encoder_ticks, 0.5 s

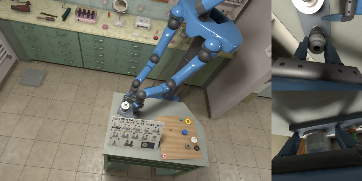R joints -27 33 51 13 -38 -17, 686 127 884, 57 44 -69, -61 79 0, 94. L joints 1 41 66 0 -107 105, 659 228 985, 0 0 -100, -96 -28 0, 44. Torso joints 732. Base. Camera 1170 714 2287, -38 -41 -83, -86 49 15
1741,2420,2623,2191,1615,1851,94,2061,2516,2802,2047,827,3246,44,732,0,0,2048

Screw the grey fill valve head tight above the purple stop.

1742,2426,2598,2190,1619,1849,94,2059,2517,2797,2048,828,2567,38,732,0,0,2048
